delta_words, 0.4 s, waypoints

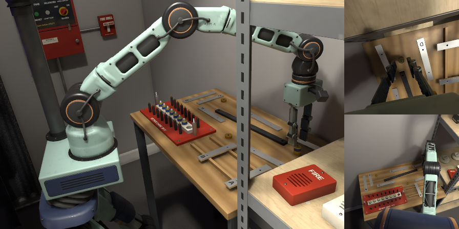R 344 511 816, 0 100 0, -87 0 -49, 38. Base. Camera 577, -4 44 90, 99 10 0

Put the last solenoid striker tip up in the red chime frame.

R right 1 down 26 away 1 tipaway 0
